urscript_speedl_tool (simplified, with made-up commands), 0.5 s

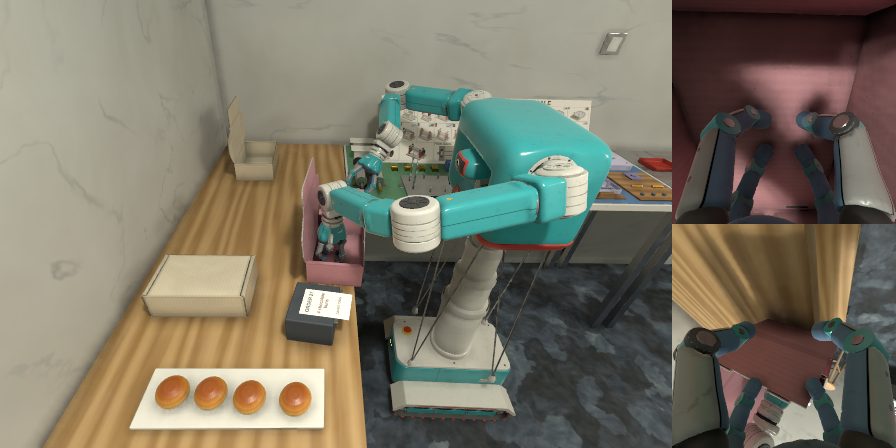R 83 579 1004, -51 75 -43, 62 -3 -78, 70, tips 0 -42 123, 42 0 123, 0 41 123, -42 0 123. L 5 677 774, -1 100 0, -75 0 -66, 35, tips 0 24 123, 25 0 123, 0 -24 123, -25 0 123. Base. Camera 692, 2 59 81, 100 -3 0

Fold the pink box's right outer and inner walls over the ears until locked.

right: speedl(in_tool([-0.027, 0.119, 0.057, -0.22, -0.07, -0.19]), a=5)
right: rq_move(110)
right: set_thumb([0.000, 0.000, 0.000])
right: set_index([0.000, 0.000, 0.000])
right: set_middle([0.000, 0.001, 0.003])
right: set_ring([0.000, 0.000, 0.000])
left: speedl(in_tool([0.000, 0.000, 0.000, 0.00, 0.00, 0.00]), a=5)
left: rq_move(176)
left: set_thumb([0.000, 0.000, 0.000])
left: set_index([-0.002, 0.000, 0.001])
left: set_middle([0.000, 0.000, 0.000])
left: set_ring([0.000, 0.000, 0.000])
set_base([0.000, 0.000, 0.000])
